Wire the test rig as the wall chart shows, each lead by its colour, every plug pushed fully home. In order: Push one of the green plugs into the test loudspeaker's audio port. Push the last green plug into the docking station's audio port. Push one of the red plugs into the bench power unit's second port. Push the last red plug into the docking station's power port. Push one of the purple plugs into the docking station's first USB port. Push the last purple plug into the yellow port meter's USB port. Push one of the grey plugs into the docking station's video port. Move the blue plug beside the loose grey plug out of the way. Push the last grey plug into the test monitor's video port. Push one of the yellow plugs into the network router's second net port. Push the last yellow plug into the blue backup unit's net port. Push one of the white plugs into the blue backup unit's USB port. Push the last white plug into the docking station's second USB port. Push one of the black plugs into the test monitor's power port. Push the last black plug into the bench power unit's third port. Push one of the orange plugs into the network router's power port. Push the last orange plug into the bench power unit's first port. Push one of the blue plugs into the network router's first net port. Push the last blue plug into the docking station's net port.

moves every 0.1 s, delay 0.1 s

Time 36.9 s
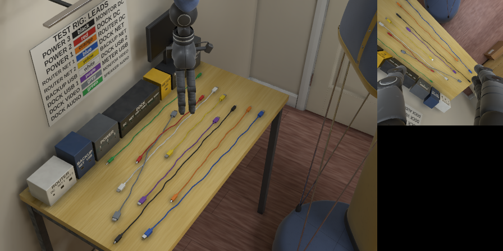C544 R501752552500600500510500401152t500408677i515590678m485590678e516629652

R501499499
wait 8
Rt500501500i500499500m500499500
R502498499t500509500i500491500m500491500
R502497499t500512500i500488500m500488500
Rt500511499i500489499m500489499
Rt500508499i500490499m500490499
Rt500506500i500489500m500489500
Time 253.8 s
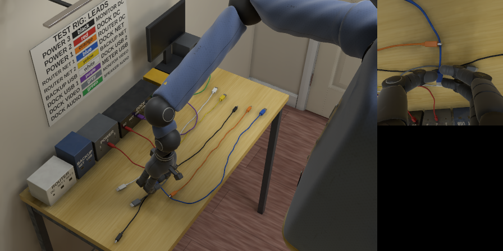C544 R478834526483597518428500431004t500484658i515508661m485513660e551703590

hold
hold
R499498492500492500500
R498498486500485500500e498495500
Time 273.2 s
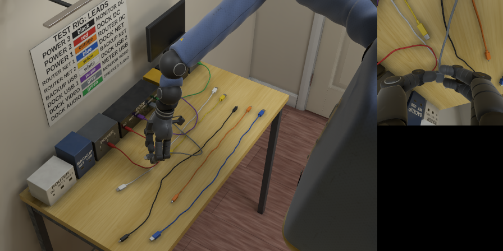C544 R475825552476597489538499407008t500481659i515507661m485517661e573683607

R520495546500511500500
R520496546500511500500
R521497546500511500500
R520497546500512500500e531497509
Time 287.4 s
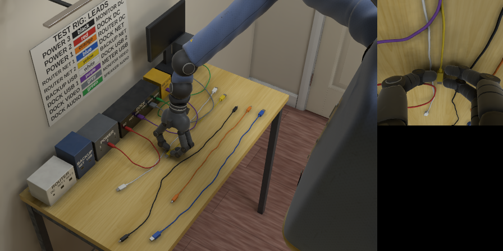C544 R489842571486597479583500445012t500482659i515517660m485516660e581687610

Rt500503500i500495501m500495500
Rt500504500i500495501m500495500
Rt500499499i500495500m500500499
Rt500498499i500494499
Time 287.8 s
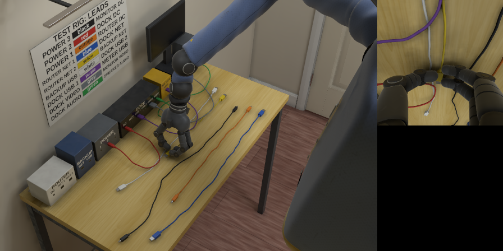C544 R489842571486597479583500445005t500484659i515511661m485513662e581687610

Rt500503498i500498498m500495497
Rt500505498
Ri500500499
R500496498t500505498i500499499m500495498
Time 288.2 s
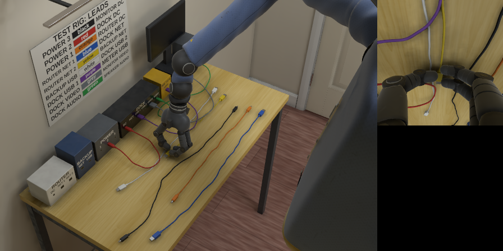C544 R489842571486597479583500445005t500484658i515509660m485513661e581687610

R500493498i500498499m500494498
R500489499t500505498m500493497
R500486499t500505497i500497498
R500485499
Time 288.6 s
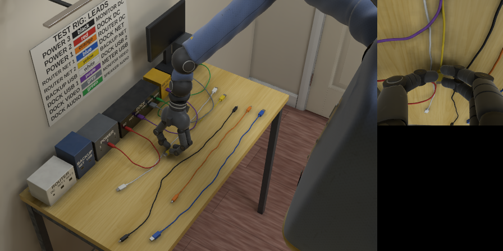C544 R489839571486597479583500445004t500485659i515509660m485513662e582685610

R501486499t500507497i500496498m500492496
R501491499
hold
hold
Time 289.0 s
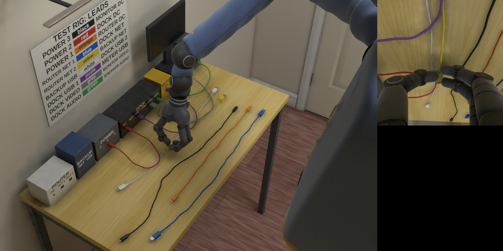C544 R489835571486597479583500445004t500485659i515509660m485514662e583683611

Rt500507496i500496498m500490495
hold
hold
hold
hold
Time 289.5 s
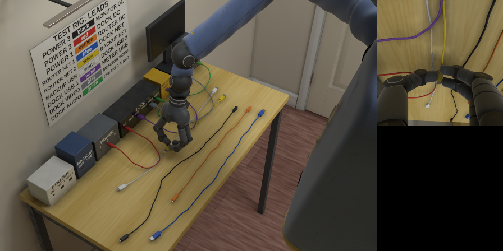C544 R489835571486597479583500445002t500486659i515507658m485514662e583683611

hold
R502495482
R503491464
R496491452e482501493
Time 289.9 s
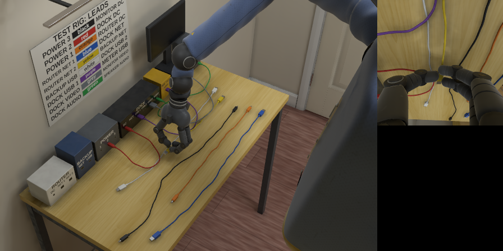C544 R489834566486597479583500445001t500486658i515505658m485514663e583683611

R488492448
R481493447500500499500
R478494449
R476495450e464507481
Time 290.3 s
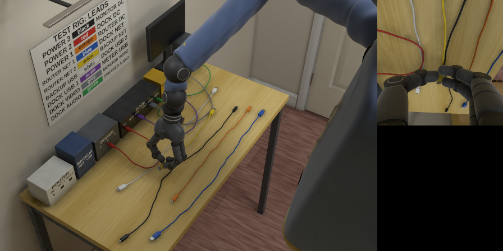C544 R483831544486597479583500445001t500486658i515505658m485514663e573684607

R474495451e463506479
R473495452e463507477
R472496452e463508475
R471497453e463508473
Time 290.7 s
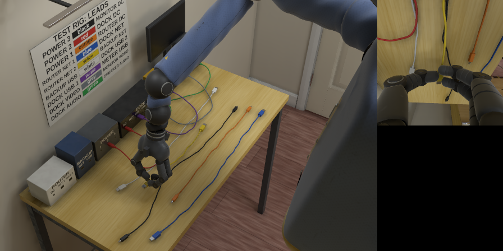C544 R471830523487597479583500445001t500486658i515505658m485514663e557687598

R470496453
R469496453
R469497454
R468497455e465506465
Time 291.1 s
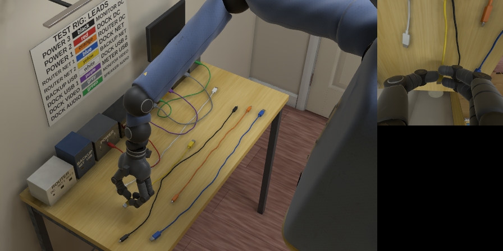C544 R457829502487597479583500445001t500486658i515505658m485514663e540690585

R469497455e466504464
R468497454
R468498455
R467497455
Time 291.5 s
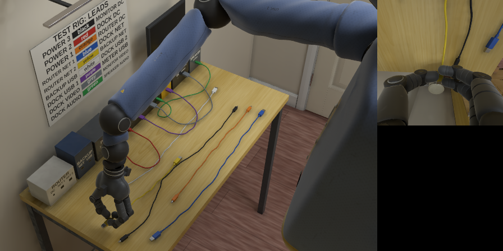C544 R442828483487597479583499445001t500486658i515505658m485514663e524693569

R467497455
R467497455e472504454
R467497457e474501454
R472498464e479504459
